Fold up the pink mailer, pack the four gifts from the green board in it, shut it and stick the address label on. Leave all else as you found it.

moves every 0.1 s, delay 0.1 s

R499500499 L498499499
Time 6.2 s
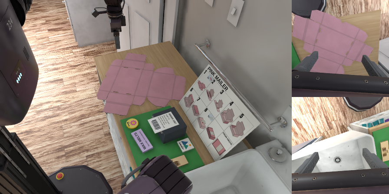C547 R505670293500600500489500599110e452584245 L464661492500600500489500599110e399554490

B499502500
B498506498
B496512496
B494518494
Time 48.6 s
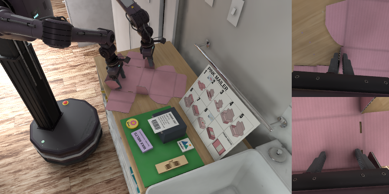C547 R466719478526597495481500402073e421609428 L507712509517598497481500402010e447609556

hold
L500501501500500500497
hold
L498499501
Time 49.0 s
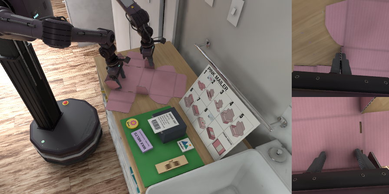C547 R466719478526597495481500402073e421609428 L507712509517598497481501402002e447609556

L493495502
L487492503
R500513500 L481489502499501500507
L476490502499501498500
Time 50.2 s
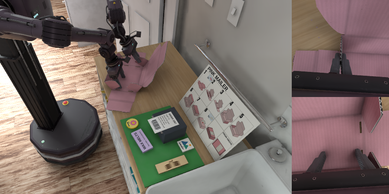C547 R466719479525597496483500401073e421609428 L489710513551585491482501402003e445604579

R500513499500503500500 L489514499499501496500
L492512499499502499500
L493512499e499508504
L495510498e499509504
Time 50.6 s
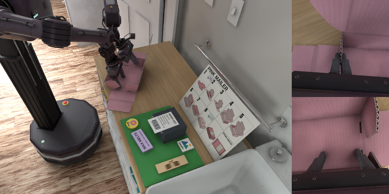C547 R466719479526597496483500401073e421609427 L486713514557581490482501402003e444609581

L497507498
L498505498
L499504498500501501500
hold
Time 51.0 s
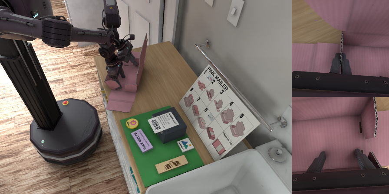C547 R466719479526597496483500401073e421609428 L485715514557581490481500402003e444611582

L499503498
hold
L499504498
L498505498
L497507498
L497507498
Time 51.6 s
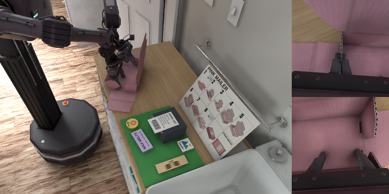C547 R466719479526597496483500401073e421609428 L485715514557581490481501402003e444611582

L497506498
L498505498
hold
hold
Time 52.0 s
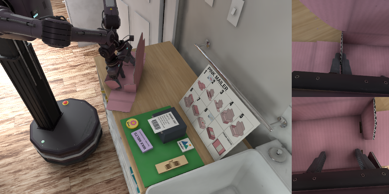C547 R466719479526597496483500401073e421609428 L484716514557581490482501402003e444612582

L499503498500501501490
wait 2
L499504498
L499508498
R500509499500503499500 L499511498
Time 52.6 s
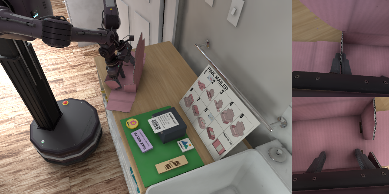C547 R466719479526597496483500401073e421609428 L484716514558581490482501402002e444612582

R500490498499502492500 L499512498
R500467496497501484500
R501452493496500479500
R499454488496499478500
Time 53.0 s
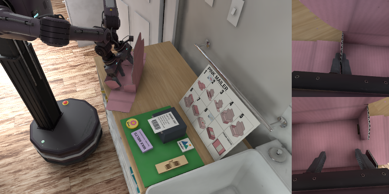C547 R466712478537592493482500402073e420605425 L485717513558580489482500402002e444612582

R499471482496500478500e494485490
R499488476496500477500e496495493
R500499475496500476500e497508493
R500506477496500476500e499518495
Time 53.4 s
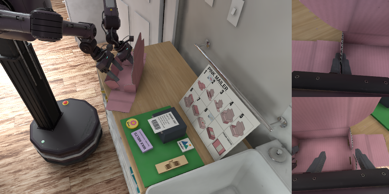C547 R465699471566574489483500401073e418598420 L485717513558581489482500402002e444612582

R499521484496500479500e506525509
R500531491497500483500e512524527
R505521496498500490500e511513527
R510506499e505501515
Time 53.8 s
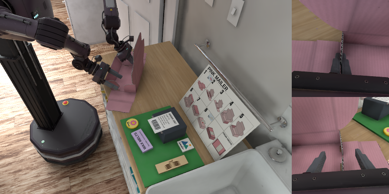C547 R465707464586550485483500401073e420607424 L485717513558581489482500402002e444612582

R511501499500500502500e502494504
R511501498501500505500
R511505497502500508500e499489497
R510509497502500511500e497492492
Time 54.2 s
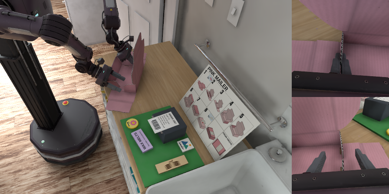C547 R469708464585550485483500401073e421606427 L485717513558581489482500402002e444612582

R509510497502500511500e497498488
R508508498501500510500e496501489
R505505498
hold
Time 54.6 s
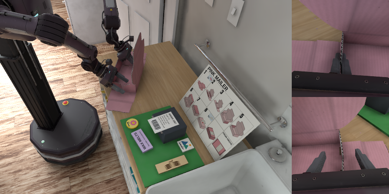C547 R473712463576563487483500401073e419604423 L485717513558581489482500402002e444612582

R501500499500500500500
hold
R502500499500500500460
R502501498500501500460
R503502497500501500460e499506495
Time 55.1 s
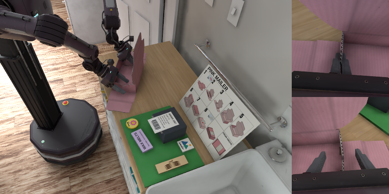C547 R473712463575564487483500401073e419604422 L485717513558581490482500402002e444612582

R503502498500501500460e497508493
R503502498500501500460e497508493
R503502498500501499460e498508494
Re499507495
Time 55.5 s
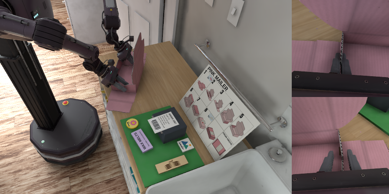C547 R474712462575565486482500402031e418606420 L485717513558581490482500402002e444612581

hold
hold
hold
hold
hold
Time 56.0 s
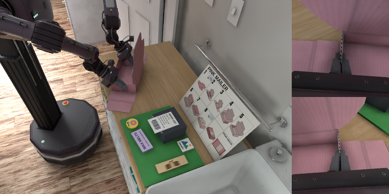C547 R474712462575565486482500402002e417607418 L485717513558581490482500402002e444612581

L497510500500502502514
L497510500500502502510
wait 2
L498508500
R501502499
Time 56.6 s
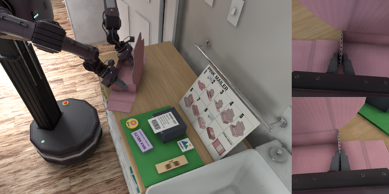C547 R474712462575565487482500402002e417607418 L485718513556582489481500402012e444613581

R501503499 L495497501
R501504499e499509498 L491481502
R501505498e498512497 L486466503500501500500
L481462505499500502500
